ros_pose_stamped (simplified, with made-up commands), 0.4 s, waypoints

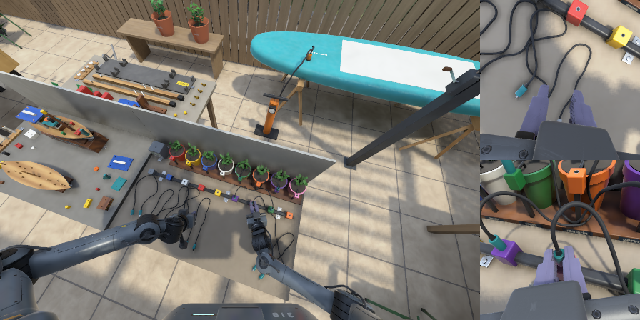R 353 -72 60, 86 10 -50, 12 -99 0, 13. L 296 240 142, 34 0 -94, 0 -100 0, 30. Base. Head 0 66. Camera 220 0 952, 41 0 -91, 0 -100 0
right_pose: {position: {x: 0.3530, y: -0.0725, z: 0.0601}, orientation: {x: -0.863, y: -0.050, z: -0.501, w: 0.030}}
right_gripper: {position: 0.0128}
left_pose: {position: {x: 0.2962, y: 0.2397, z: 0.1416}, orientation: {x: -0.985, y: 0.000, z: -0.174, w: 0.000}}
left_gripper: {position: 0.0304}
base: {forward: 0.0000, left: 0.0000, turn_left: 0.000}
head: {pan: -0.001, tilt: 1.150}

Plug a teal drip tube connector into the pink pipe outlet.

right_pose: {position: {x: 0.3519, y: -0.0725, z: 0.0582}, orientation: {x: -0.865, y: -0.050, z: -0.498, w: 0.031}}
right_gripper: {position: 0.0298}
left_pose: {position: {x: 0.2962, y: 0.2400, z: 0.1415}, orientation: {x: -0.985, y: 0.000, z: -0.174, w: 0.001}}
base: {forward: 0.0002, left: 0.0002, turn_left: 0.000}
